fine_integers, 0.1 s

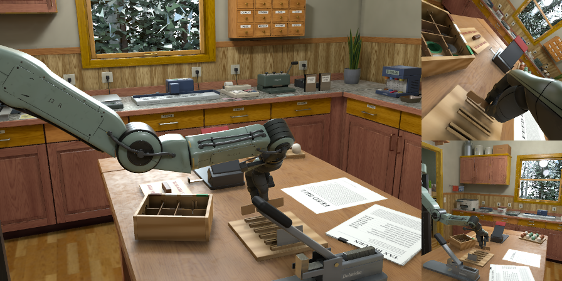R 496 543 68, 12 11 -99, -70 71 -1, 0, tips 19 47 148, 30 64 150, 8 65 149, -13 48 73. Base. Camera 865 -515 574, -43 86 -27, 90 44 -2
49589,54348,6777,-11361,27604,831,0,1950,4729,14822,3046,6389,15044,833,6530,14897,-1326,4847,7328,0,0,0

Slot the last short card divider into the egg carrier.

49390,54287,10158,-10753,27837,778,47,2066,5780,14464,2905,5773,14731,794,6127,14701,-1326,4947,7028,15,0,-2
